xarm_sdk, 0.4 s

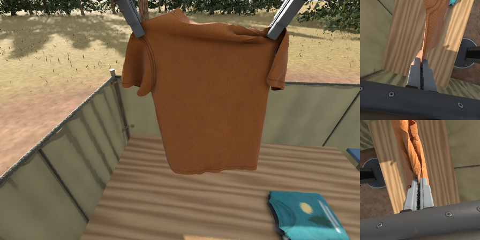R 530 -205 1472, 20 32 -93, 98 -14 17, 4. L 561 81 1471, 13 -35 -93, -98 7 -17, 2. Base. Head -1 36. Camera 139 -2 1529, 81 -1 -59, -2 -100 0
right.set_servo_cartesian([530.4, -204.7, 1471.6, 169.7, -19.9, 85.6])
right.set_gripper_position(29)
left.set_servo_cartesian([560.7, 81.3, 1470.8, -169.7, -19.7, -97.8])
left.set_gripper_position(19)
base.move(0.0, 0.0, 0.0)
head.move(-1.1, 35.9)

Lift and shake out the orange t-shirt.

right.set_servo_cartesian([471.9, -204.7, 1394.6, 169.5, -19.7, 85.5])
right.set_gripper_position(44)
left.set_servo_cartesian([502.9, 94.4, 1393.8, -169.7, -19.8, -97.9])
left.set_gripper_position(0)
base.move(0.1, 0.0, 0.0)
head.move(-1.0, 36.1)
